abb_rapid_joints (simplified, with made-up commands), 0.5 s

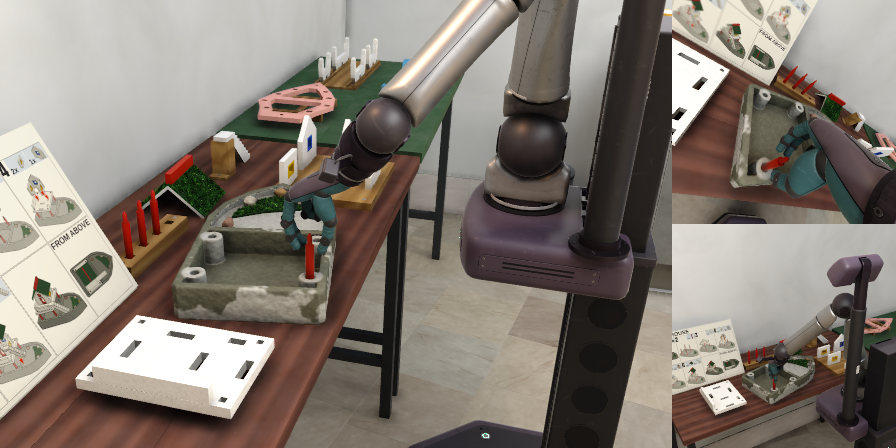R joints -88 18 -40 121 -41 36 97, 372 252 123, 0 -1 -100, 97 -24 0, 27, tips 15 25 124, 23 68 126, 6 67 125, -10 40 66, -21 39 59. Torso joints 645. Camera 50 1208 635, 25 -87 -43, -96 -29 1
MoveAbsJ [-88.4,17.7,-39.6,121.4,-40.6,35.7,97.1], v10, fine, tool0;
g_MoveTo 27.3;
Set_thumb [14.8,25.3,124.3];
Set_index [23.3,67.8,125.7];
Set_middle [6.5,67.4,125.2];
Set_ring [-9.6,40.0,66.3];
Set_little [-21.0,39.3,59.5];
Set_torso [645.2];

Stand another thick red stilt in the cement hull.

MoveAbsJ [-83.9,12.5,-40.2,115.2,-37.2,42.6,86.1], v150, fine, tool0;
g_MoveTo 34.1;
Set_thumb [14.8,22.3,124.3];
Set_index [23.4,71.8,125.7];
Set_middle [6.5,71.4,125.2];
Set_ring [-9.6,40.3,65.6];
Set_little [-21.6,39.3,59.4];
